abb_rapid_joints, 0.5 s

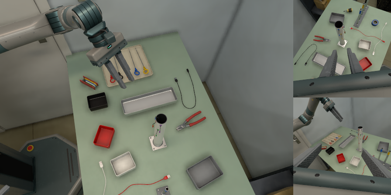R joints 8 65 57 134 -58 86 22, 371 -366 483, 60 69 -41, 62 -72 -31, 128. L joints 86 16 -52 90 -102 96 12, 688 -24 404, 29 -44 -85, -83 -56 1, 32. Torso joints 721. Camera 644 -453 1063, 13 46 -88, 96 -27 0
T_ROB_R: MoveAbsJ [7.7,65.1,57.0,134.2,-58.4,86.5,22.3], vmax, fine, tool0;
T_ROB_R: g_MoveTo 128.0;
T_ROB_L: MoveAbsJ [86.0,16.5,-52.1,89.9,-102.1,95.7,12.1], vmax, fine, tool0;
T_ROB_L: g_MoveTo 31.9;
Set_torso [721.4];

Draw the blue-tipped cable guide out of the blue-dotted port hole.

T_ROB_R: MoveAbsJ [7.7,65.2,57.0,134.3,-58.4,86.4,22.4], vmax, fine, tool0;
T_ROB_L: MoveAbsJ [78.7,11.4,-56.7,81.7,-110.4,82.8,4.4], vmax, fine, tool0;
